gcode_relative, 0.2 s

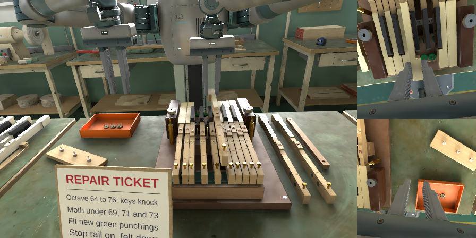R 581 -212 169, 0 0 -100, -10 -99 0, 28. L 478 51 113, 0 0 -100, -1 -100 0, 22. Camera 1178 0 372, -89 -8 -45, -6 100 -7

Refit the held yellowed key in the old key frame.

T2 G91 G1 X-0.1 Y0.2 Z-2.6 A0.0 B0.0 C0.0 S0.0
